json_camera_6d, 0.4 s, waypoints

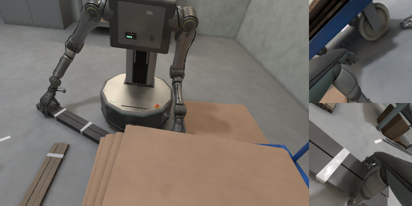R -843 50 1507, -14 66 74, -48 61 -63, 104, tips 18 -9 148, 25 113 149, 5 113 149, -15 112 145, -33 110 128. L 135 288 1299, -8 79 60, 5 -60 80, 114, tips 18 20 143, 25 -132 144, 5 -132 145, -15 -133 141, -33 -130 117. Camera 1125, 12 -77 -63
{"right": {"position": [-0.843, 0.050, 1.507], "rotation": [0.868, 0.442, -0.226, -0.476, 0.611, -0.633], "gripper": 0.104, "thumb": [0.018, -0.009, 0.148], "index": [0.025, 0.113, 0.149], "middle": [0.005, 0.113, 0.149], "ring": [-0.015, 0.112, 0.145], "little": [-0.033, 0.110, 0.128]}, "left": {"position": [0.135, 0.288, 1.299], "rotation": [-0.996, -0.088, -0.009, 0.045, -0.601, 0.798], "gripper": 0.114, "thumb": [0.018, 0.020, 0.143], "index": [0.025, -0.132, 0.144], "middle": [0.005, -0.132, 0.145], "ring": [-0.015, -0.133, 0.141], "little": [-0.033, -0.130, 0.117]}}

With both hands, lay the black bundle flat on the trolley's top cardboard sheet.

{"right": {"position": [-0.880, 0.050, 1.502], "rotation": [0.890, 0.418, -0.184, -0.430, 0.630, -0.647], "gripper": 0.089, "thumb": [0.017, 0.020, 0.152], "index": [0.024, 0.098, 0.150], "middle": [0.005, 0.106, 0.149], "ring": [-0.015, 0.107, 0.145], "little": [-0.033, 0.109, 0.129]}, "left": {"position": [0.134, 0.288, 1.299], "rotation": [-0.996, -0.089, -0.010, 0.046, -0.602, 0.797], "gripper": 0.114, "thumb": [0.018, 0.020, 0.143], "index": [0.025, -0.132, 0.144], "middle": [0.005, -0.132, 0.145], "ring": [-0.015, -0.133, 0.141], "little": [-0.033, -0.131, 0.117]}}
